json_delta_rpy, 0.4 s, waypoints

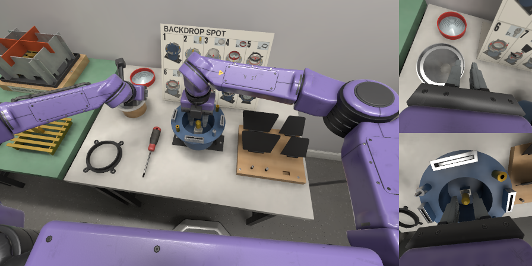R 478 38 893, 0 0 -100, -8 -100 0, 34. L 603 269 877, 67 -1 -74, -2 -100 0, 24. Base. Head 4 59. Camera 118 5 1415, 51 4 -86, 8 -100 0

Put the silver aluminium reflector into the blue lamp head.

{"right": {"position": {"x": 6.3, "y": -33.7, "z": 69.2}, "rotation": {"roll": -0.7, "pitch": -10.8, "yaw": 4.7}}, "left": {"position": {"x": 11.5, "y": -2.1, "z": -29.8}, "rotation": {"roll": 0.0, "pitch": -0.1, "yaw": -0.1}}}
